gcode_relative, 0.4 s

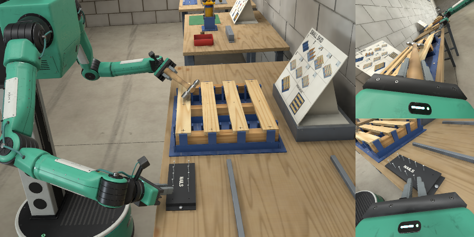R 549 -593 44, 62 63 -47, 71 -70 0, 14. L 542 196 124, 41 -91 2, -67 -32 -67, 32. Base. Camera 647 -1528 749, -5 89 -45, 100 2 -6

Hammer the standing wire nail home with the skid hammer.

T2 G91 G1 X-12.7 Y-5.7 Z6.5 A6.9 B-15.2 C-0.5 S0.0
